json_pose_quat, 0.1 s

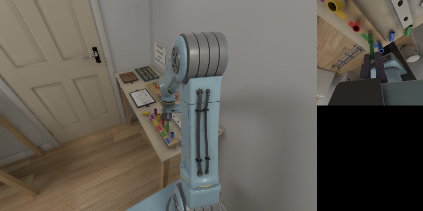R 431 -114 135, -12 6 -99, -50 -87 0, 10. Camera 15 147 663, 67 -34 -66, -45 -89 0
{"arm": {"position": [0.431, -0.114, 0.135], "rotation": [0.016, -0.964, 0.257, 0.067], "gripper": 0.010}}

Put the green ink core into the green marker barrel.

{"arm": {"position": [0.431, -0.114, 0.111], "rotation": [0.015, -0.964, 0.257, 0.066], "gripper": 0.007}}
